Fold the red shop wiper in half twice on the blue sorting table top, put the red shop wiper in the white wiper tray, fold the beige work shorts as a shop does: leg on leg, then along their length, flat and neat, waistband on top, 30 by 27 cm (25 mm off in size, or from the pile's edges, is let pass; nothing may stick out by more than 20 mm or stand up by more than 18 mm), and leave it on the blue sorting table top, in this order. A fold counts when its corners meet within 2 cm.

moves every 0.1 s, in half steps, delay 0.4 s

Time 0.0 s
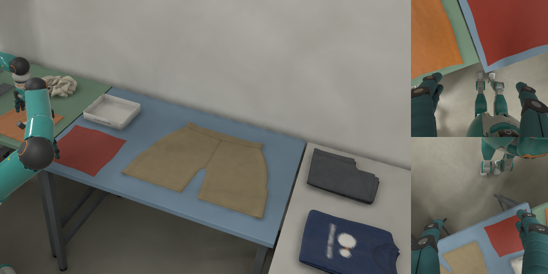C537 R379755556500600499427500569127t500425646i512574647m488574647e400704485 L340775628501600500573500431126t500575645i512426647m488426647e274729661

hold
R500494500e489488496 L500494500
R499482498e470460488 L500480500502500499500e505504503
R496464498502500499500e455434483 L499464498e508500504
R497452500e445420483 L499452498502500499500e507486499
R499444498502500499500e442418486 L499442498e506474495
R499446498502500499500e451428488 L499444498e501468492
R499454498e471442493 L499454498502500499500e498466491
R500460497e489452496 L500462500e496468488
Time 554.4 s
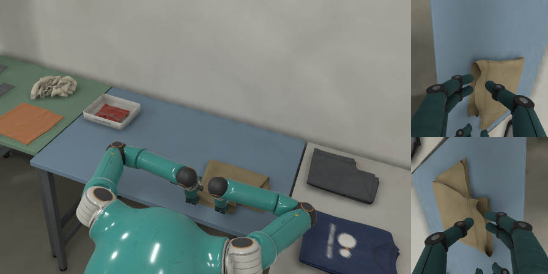C537 R548806550524582552465557426020t500481646i512518646m488518647e605767501 L519805562520582554525442578020t500519645i512482646m488481646e442767565

R506488509489506506500t500505499i500497499m500496499e504470501 L499486508488494504500t500496499i500503499m500503499e503470504
R508484511487508508500t500500501i500499501m500499501e502462502 L502484510485492504500t500492497i500506498m500507498e501464504
R508482513485508510500t500504499i500497499m500497499e504460499 L500484512483490505500t500499500i500501500m500501500e498460502
R510484515483508511500t500498501i500501501m500501501e502472500 L498486512481490505500t500503501i500499501e498470502
R508486515483510511500m500501500 L498488514481490505500
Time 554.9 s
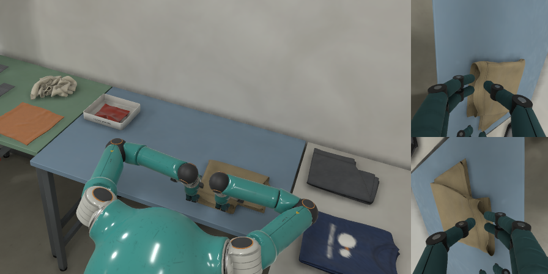C537 R549804551523585547460552424014t500484645i512515646m488515646e606762502 L518803563517585550523448582014t500516645i512484646m488484646e442762566

R509490517483510511500i500501501 L500492514481490505500
R511494517483508511500 L500494514483488505500
R511498517483508511500 L500498514482488503500
R511500517485510510500 L501500516482488503500
R511502519487510510500 L499504516482488503500
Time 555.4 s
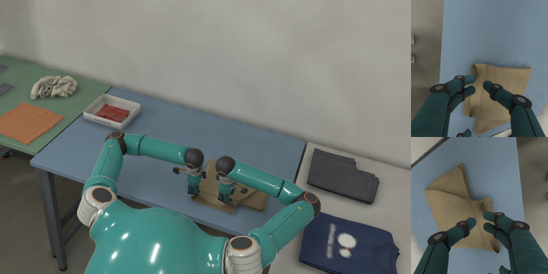C537 R551800555517593531449536422013t500485646i512515647m488515647e606755502 L518800566509593535517464592013t500516645i512485646m488485646e442755566

R513506518485508510500 L499504516482488501500
R513508516486508512500 L499506516482488501500
R511510517488508512500 L501510516482488501500
R508510515489508510500 L500510514486490500500
R508510513491506507500 L500510512488492500500
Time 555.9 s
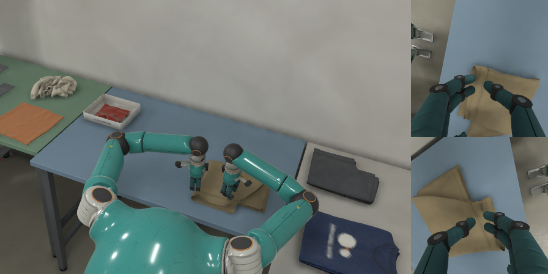C537 R554800560508599514439516422014t500484646i512515647m488515647e604756503 L518800570503599517505483598014t500516645i512485647m488485646e442756566

R507508509493504505500 L500508510490494502500
R505506507494504503500 L501506508494494501500
hold
L500502500
R500500500
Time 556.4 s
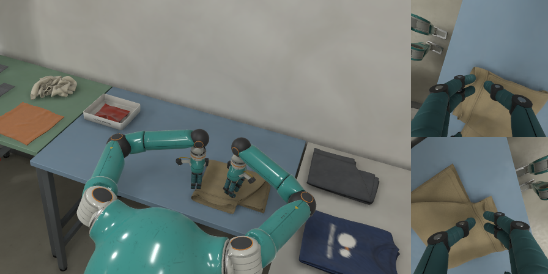C537 R556803563502600505434505425014t500484646i512515647m488515647e603758505 L518803573502600505498495600014t500516645i512485647m488485646e443758566

hold
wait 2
R500502500
R500504502 L502502502
R499506504 L505506503
R499510504 L505510505
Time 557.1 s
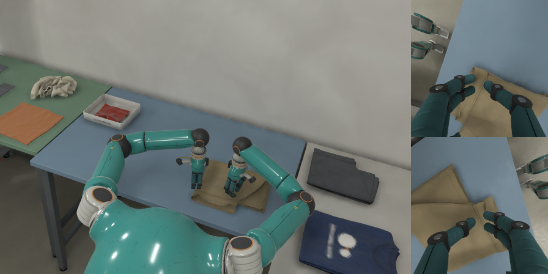C537 R556803564501600504433504426014t500484646i512515647m488515647e603758505 L518803574502600504496496600014t500516645i512485647m488485646e443759566

R500512502502500500500 L503510506
R500510502 L503508506
R500510502 L505508505
R499512504 L505510503
R500512502502500498500 L503512504
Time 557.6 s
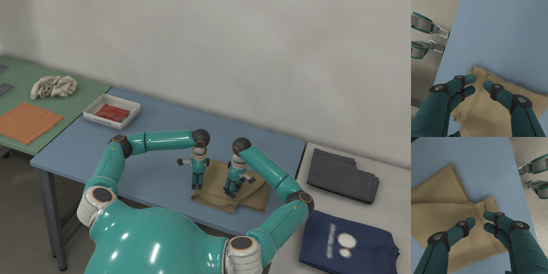C537 R556805564501600504433504426014t500484646i512515647m488515647e602759505 L519805575502600504496496600014t500516645i512485647m488485646e444760566

R500510502 L503512504
R500510502 L502510502498500500500
R500510502 L502510502
R500512500 L502510502
R500512500 L500510502
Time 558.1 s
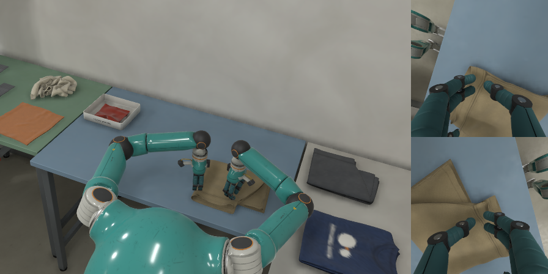C537 R556808565502600505433506426014t500484646i512515647m488515647e602761505 L519808576502600504496496600014t500516645i512485647m488485646e445761566

R500512500502500500500 L500512502
R500510500 L500512502
R500510500 L500510500
R500510500500500498500 L498510500
R500512498 L498512500
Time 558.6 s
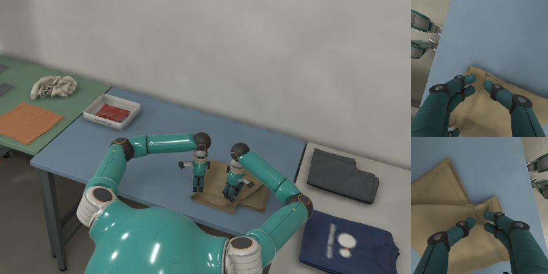C537 R556811565502600506433506426014t500484646i512515647m488515647e602762505 L520811577501600503496497600014t500516645i512485647m488485646e445763566

R500510498 L496512501
R501510496 L496510499
R501510496 L496510499
R501510496 L496510499
R501510496 L496510501
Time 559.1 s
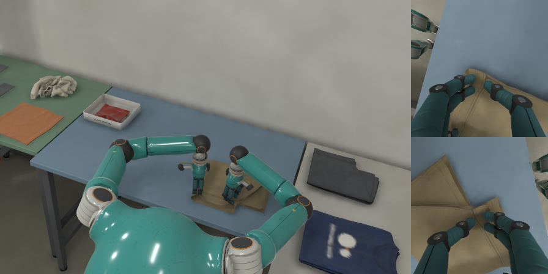C537 R556814565503600506433507426014t500484646i512515647m488515647e602764505 L519814577501600503496497600014t500516645i512485647m488485646e445764565

R501510494 L496510501
R501510494 L496510499
R503510495 L496510499
R504508497 L498508498
R502506498 L498506498
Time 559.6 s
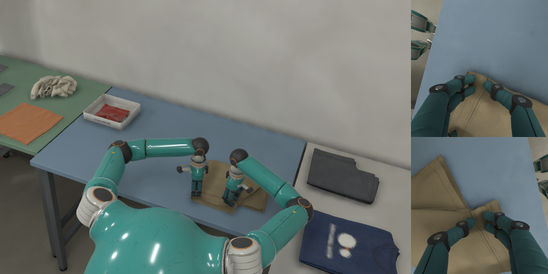C537 R557817563503600506433507426014t500484646i512515647m488515647e603765504 L518817576501600503496497600014t500516645i512485647m488485646e444766565

R500506498 L498504500
R500504498
hold
hold
L500502500
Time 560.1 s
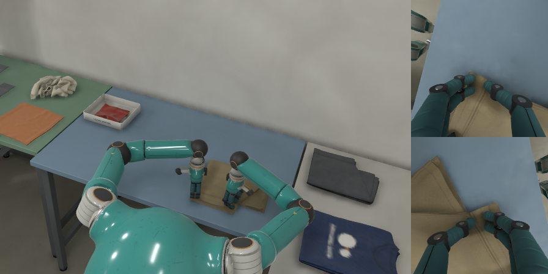C537 R557819563503600506433507426014t500484646i512515647m488515646e604766503 L517819576501600503496497600014t500516645i512485647m488485646e443767565

R500504500 L500504500
R500506500 L500506500
R500508500t500499499 L500506500
L500506500
R502506500i500501500 L500506500m500499501
R502508500 L500508500
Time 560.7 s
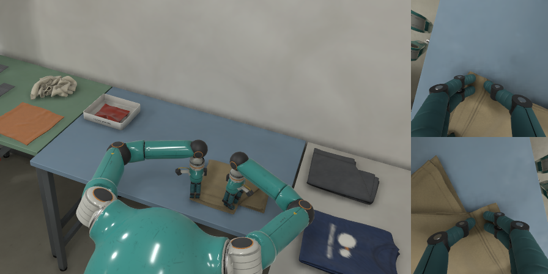C537 R557819563503600506433507426014t500484646i512515647m488515646e604766503 L517819576502600503496497600014t500516645i512485647m488485646e443767565

Rt500500501i500502500m500501501
R502508500500500500500t500501500i500499500m500499500
Rt500504499i500496499m500496499 L500508502
R502508502t500507497i500493498m500494498 Lm500498502
Rt500506498i500495499m500495499
Rt500503499m500498500
Rt500500501i500500501 Lm500497502
Rt500499501m500501501
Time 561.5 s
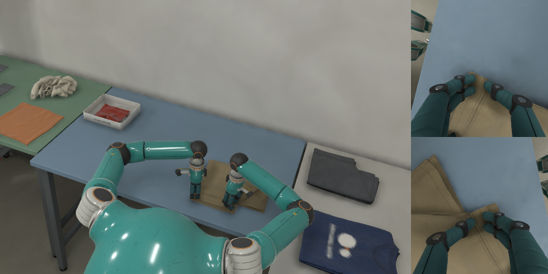C537 R557820563503600507433507426010t500485644i512512645m488512646e604767503 L518820576502600503496497600013t500516645i512485646m488486646e443767565

R502504502t500499501i500501501 Lt500504500i500494500m500492502
R502500502t500497501i500503501m500503501 L498504502t500505500m500491502
R502492500t500495501i500507501m500507501 L498498502i500493500m500491502
R502484500500500498500t500493501i500509501m500509501 L500488500502502502500t500502500i500496501m500491502
R500476502502498498500i500509501m500508501 L500478500i500500501
R501468506504496497500t500495501i500505501 L503470504504502501500i500502500
R506462509504494497500t500498500m500502500 L506466509506504501500m500502499
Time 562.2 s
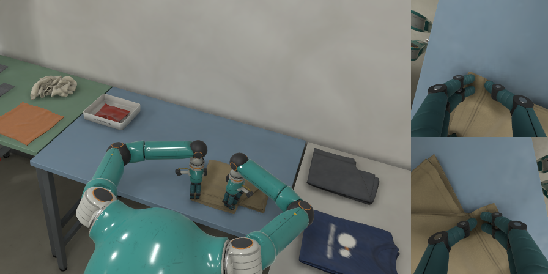C537 R557820563503600506433507426008t500486644i512510645m488511645e604767503 L517819576502600503496497600020t500519645i512481646m488483646e442767565

R510466513505494495500 L506468515508508499500m500504498
R513472518507492493500 L507474521510508498500
R520478525509490493500 L511478529512510500500m500503499
R527480530509490494500 L516480536514510500500
R532484535509490494500 L519484542514510498500
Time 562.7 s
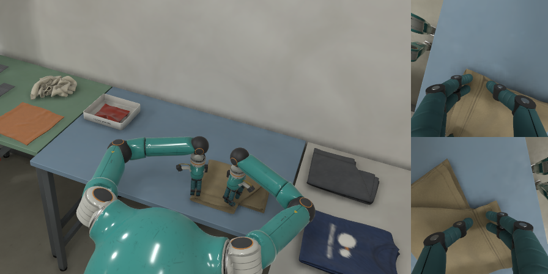C537 R558812564505599509436510424023t500479645i512519647m488519646e604762503 L518812578501600507499493600025t500521645i512481647m488477648e444763566

R533484541511490492500 L520486548514510498500
R535488543511490492500 L518488550516510498500
R537490543511490492500 L518492550516510498500
R537494541511490492500 L520494549514510500500
R535496539511490492500 L519494546514510500500
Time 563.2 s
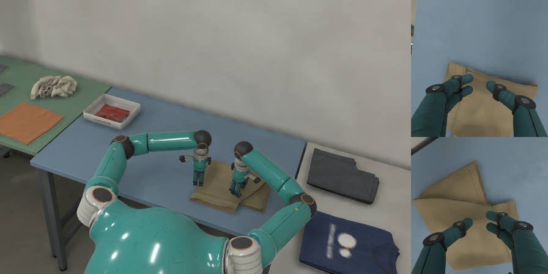C537 R565806572510598518444520420023t500479645i512519647m488519646e604759504 L522807588503598519508481598023t500521645i512481647m488481646e447759566

R534496537511492494500 L517496542514510498500
R532496537509492494500 L517498542512508496500
R532498537509492494500 L517498542512508496500
R532500537511492494500 L516500540512508496500
R534500537511492494500 L516500540512508498500
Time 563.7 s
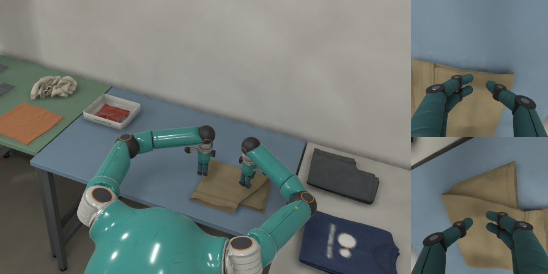C537 R575804584514595529454532417023t500479645i512519647m488519646e604758504 L527804601506595531517468593023t500521645i512481647m488481646e451757565

R532498537511492494500 L516498540512508498500
R530498538511494494500 L516498538512506496500
R530500536509494494500 L514500536512506496500e510494498
R527500532509494494500 L513500532510506498500
R522500527507494495500 L513500528508506499500
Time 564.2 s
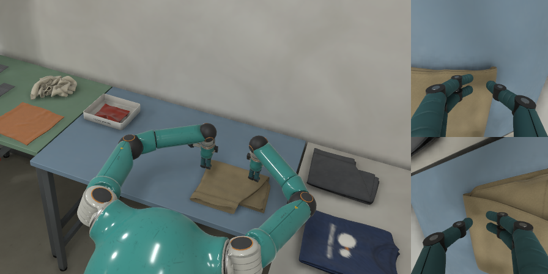C537 R584803595516591539462542418023t500479645i512519647m488519646e603758504 L531804613511591541524458588023t500521645i512481647m488481646e455757565

R520502521506494497500 L510500523508506497500
R517498520506496497500 L507500519506504497500
R512498514506498497500 L504500515504502499500
R508500511 L506500509504502499500
R507502505 L503500506
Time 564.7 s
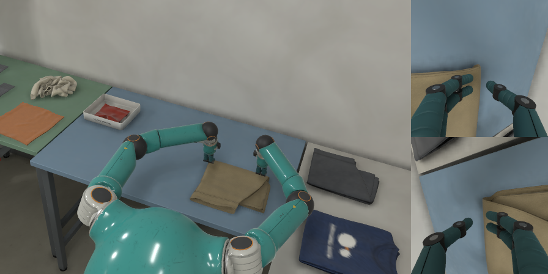C537 R591803604518587546469550419023t500479645i512519647m488519646e602759506 L535804622516587548528450582023t500521645i512481647m488481646e458757564

hold
hold
hold
R498504502 L500504502
R497510505500498500500 L503508506
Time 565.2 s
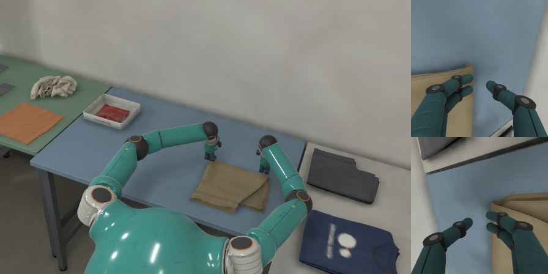C537 R594803607518585549471553420023t500479645i512519647m488519646e601759506 L536803625518585550529447580023t500521645i512481647m488481646e459757564

R493516505 L506514509
R493522507 L506518513
R495524507502500500500 L506520511
R495524505 L506522511
R495524505 L506524509
R499526506e494504503 L503524508
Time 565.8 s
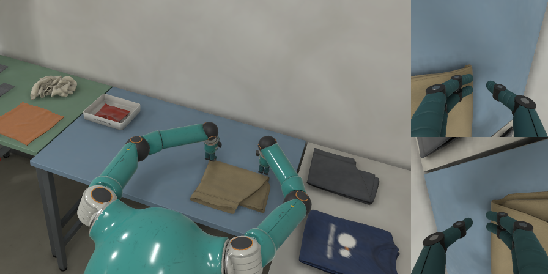C537 R593805608518585550472553420023t500479645i512519647m488519646e600761507 L537806627517585550529447580023t500521645i512481647m488481646e461759563

R501526504 L501524506
R503522504 L503522504
R503518504 L502518502
R503512504 L500514502
R500508502
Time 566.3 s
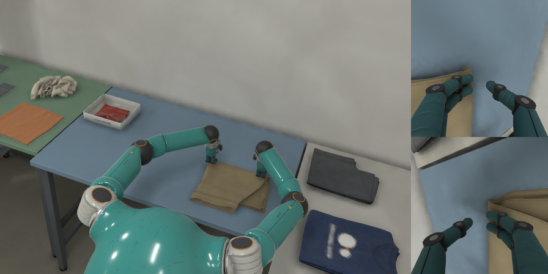C537 R592813610518584550472554420023t500479645i512519647m488519646e598763508 L538813630517585550529447580023t500521645i512481647m488481646e464762562

R500504500
hold
hold
hold
Ri500499500 Lm500500501
